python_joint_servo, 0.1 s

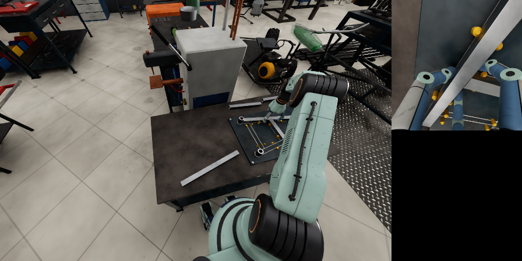R joints 41 57 64 6 54 146, 462 -427 829, -1 0 -100, -98 18 1, 49, tips 0 -10 147, 36 25 146, -36 25 146. Torso joints 272. Base. Camera 42 192 1510, 54 -14 -83, -25 -97 0
arm.servo_j([0.717, 0.987, 1.116, 0.108, 0.940, 2.549])
arm.gripper.move(0.049)
arm.move_thumb(0.000, -0.010, 0.147)
arm.move_index(0.036, 0.025, 0.146)
arm.move_middle(-0.036, 0.025, 0.146)
torso.move(0.272)
base.move(0.000, 0.000, 0.000)

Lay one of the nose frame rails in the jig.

arm.servo_j([0.717, 0.986, 1.116, 0.109, 0.943, 2.548])
arm.gripper.move(0.067)
arm.move_thumb(0.000, -0.018, 0.145)
arm.move_index(0.051, 0.033, 0.146)
arm.move_middle(-0.051, 0.033, 0.146)
